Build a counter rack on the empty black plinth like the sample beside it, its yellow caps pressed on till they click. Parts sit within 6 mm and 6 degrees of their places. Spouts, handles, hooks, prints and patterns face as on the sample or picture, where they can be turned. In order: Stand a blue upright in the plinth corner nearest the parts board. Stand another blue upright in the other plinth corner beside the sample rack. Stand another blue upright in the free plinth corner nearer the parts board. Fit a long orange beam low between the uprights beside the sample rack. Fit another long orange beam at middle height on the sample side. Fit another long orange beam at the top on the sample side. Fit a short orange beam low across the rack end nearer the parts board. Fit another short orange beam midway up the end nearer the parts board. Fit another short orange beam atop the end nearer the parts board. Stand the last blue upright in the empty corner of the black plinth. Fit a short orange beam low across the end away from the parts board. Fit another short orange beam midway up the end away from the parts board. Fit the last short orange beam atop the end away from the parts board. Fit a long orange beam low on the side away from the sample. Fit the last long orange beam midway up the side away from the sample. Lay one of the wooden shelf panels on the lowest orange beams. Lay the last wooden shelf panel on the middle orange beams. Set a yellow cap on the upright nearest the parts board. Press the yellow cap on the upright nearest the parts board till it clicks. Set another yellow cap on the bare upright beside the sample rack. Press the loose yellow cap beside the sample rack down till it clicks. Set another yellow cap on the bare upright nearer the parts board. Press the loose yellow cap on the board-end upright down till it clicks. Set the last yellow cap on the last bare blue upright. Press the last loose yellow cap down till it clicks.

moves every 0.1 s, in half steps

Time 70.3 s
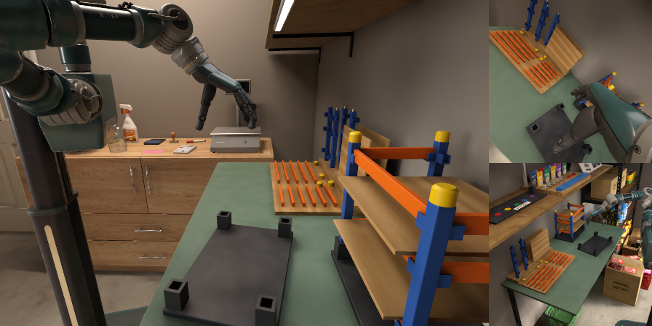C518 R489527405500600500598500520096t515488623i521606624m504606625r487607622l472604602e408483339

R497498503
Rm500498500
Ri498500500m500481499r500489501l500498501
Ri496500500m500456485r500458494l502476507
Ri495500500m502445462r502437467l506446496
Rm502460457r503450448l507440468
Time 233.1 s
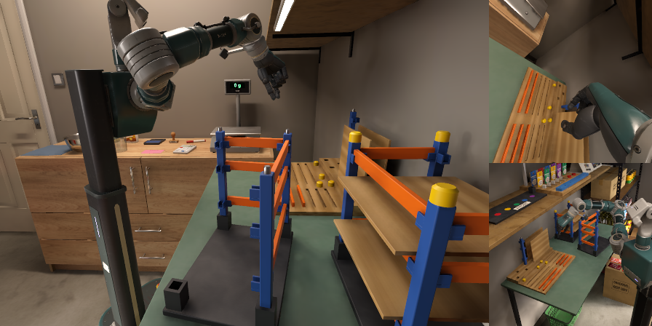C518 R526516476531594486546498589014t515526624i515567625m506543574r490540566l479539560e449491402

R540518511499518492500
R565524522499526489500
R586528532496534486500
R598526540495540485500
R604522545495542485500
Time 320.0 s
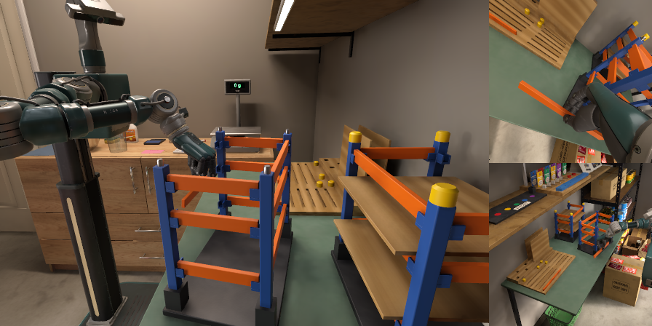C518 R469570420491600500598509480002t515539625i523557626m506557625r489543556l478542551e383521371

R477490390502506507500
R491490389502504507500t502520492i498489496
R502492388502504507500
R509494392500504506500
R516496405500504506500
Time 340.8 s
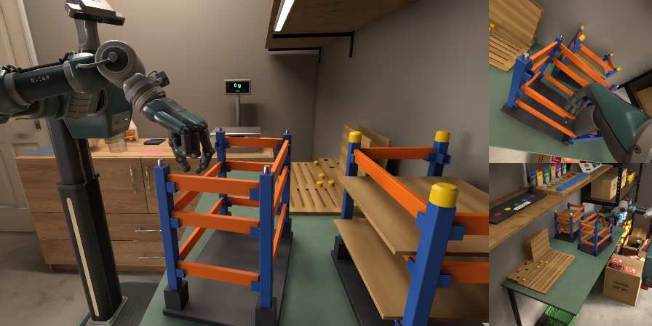C518 R473543375505600499597495475012t515533624i523560625m506561625r490540565l479539559e365511370

R470470513
R494456513
R512440513
R518432513
R516434512
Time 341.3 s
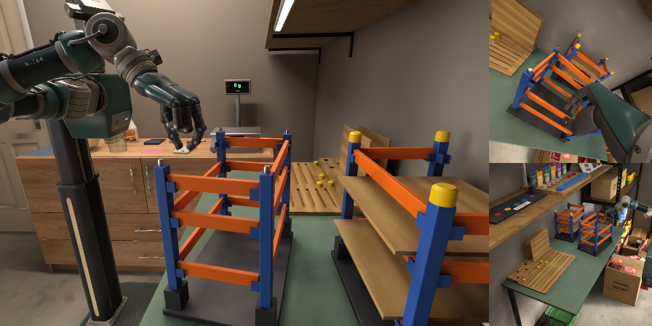C518 R470530378505600500597495475012t515533624i523560625m506561625r490540566l479539559e368512370

R512446510
R506464508
R502482504
R500490503
hold
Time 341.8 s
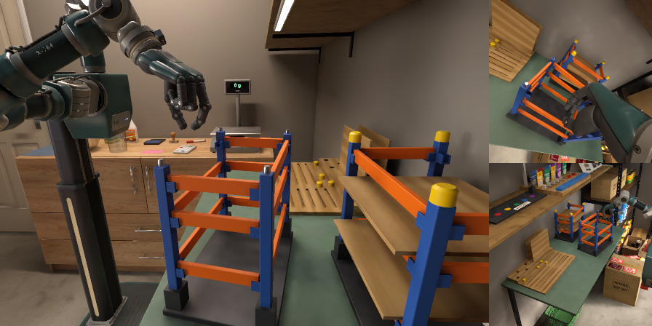C518 R472522379505600500597495475012t515533624i523560625m506561625r490540566l479539559e375514370

hold
R497500503
hold
hold
R497500503
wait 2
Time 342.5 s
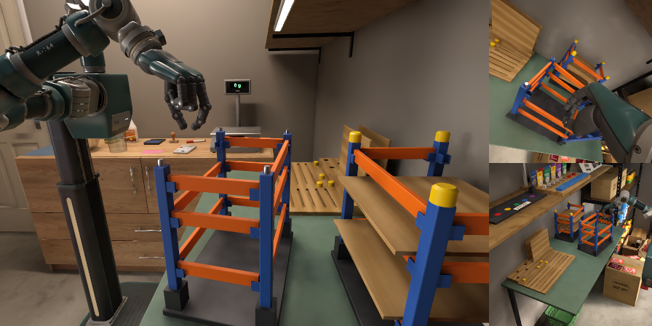C518 R472522379505600500597495475012t515533624i523560625m506561625r490540566l479539559e375514370

hold
B503499504
B510498517
B521497536
B531496553
B538495564
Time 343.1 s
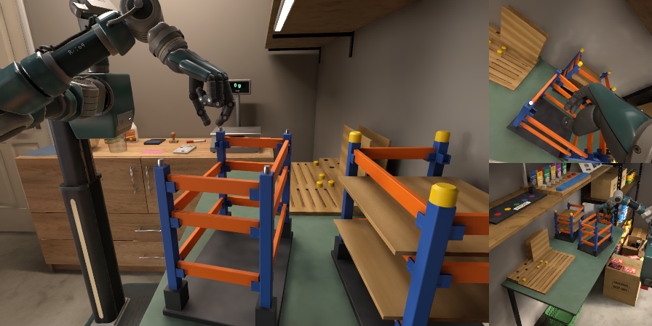C518 R488522388505600500599495484012t515533624i523560625m506561625r490540566l479539559e393514370

B541495568
B539495565
B533496555
B524497541
B513498523
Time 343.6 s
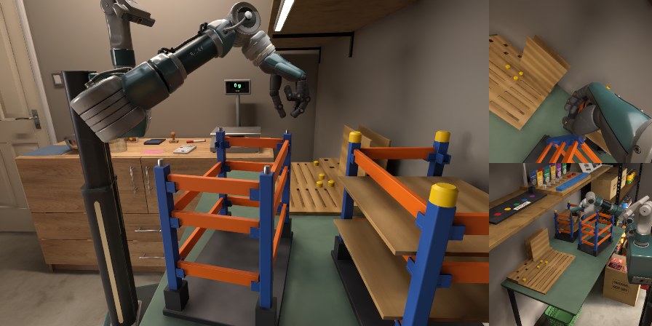C518 R528523417504600501600496505012t515533624i523560625m506561625r490540566l479539559e438514378

hold
hold
hold
hold
hold
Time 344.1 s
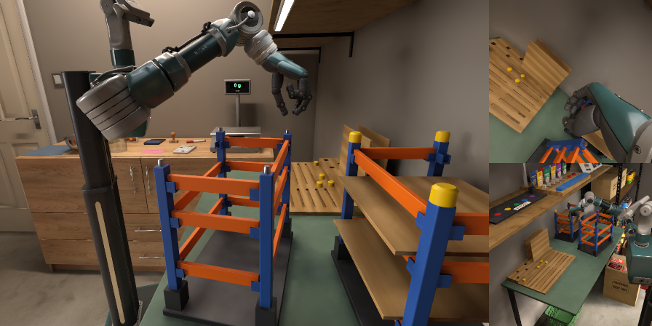C518 R528522417505600501600495506012t515533624i523560625m506561625r490540566l479539559e439514379

hold
hold
hold
R496500499503498497500
R497506495505496494500
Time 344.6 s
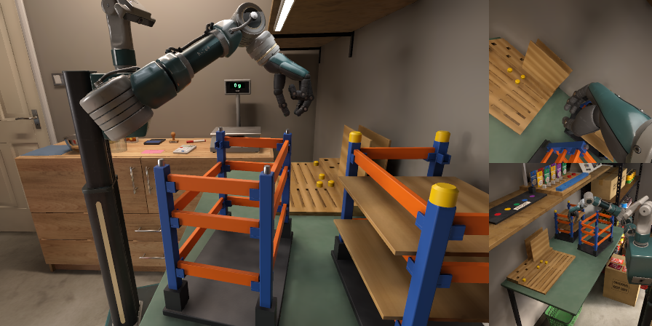C518 R529522418505600502600495507012t515533624i523560625m506561625r490540566l479539559e439514379

R501518487512494489500
R503528484520492486500
R514534481526488483500
R528532477529486482500
R549526477530484487500
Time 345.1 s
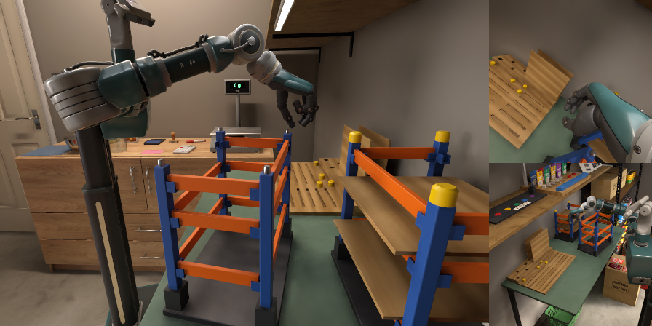C518 R533529414516597520597481513012t515533624i523560625m506561625r490540566l479539559e427509375

R567518481531484492500
R580508490524486500500
R588498499515488507500
R594488513504492517500
R598484521496496523500e655518587
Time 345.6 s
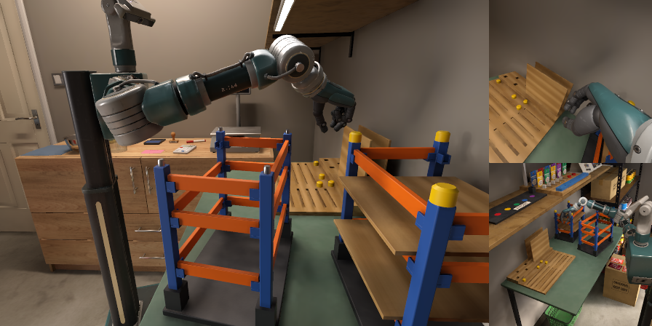C518 R554531412510592539596480521012t515533624i523560625m506561625r490540566l479539559e449518383

R596482533488502526500e646484603
R588480539482504527500
R578484557478510523500
R569492576473514519500
R553502594471518509500
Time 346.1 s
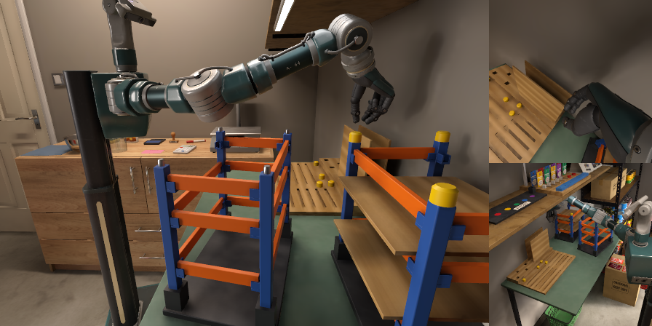C518 R576529424490596526598505517012t515533624i523560625m506561625r490540566l479539559e480509412

R539508605470520501500
R526518605473522495500
R520522602475522492500
R514528591480518493500
R509530574484514494500e518504537
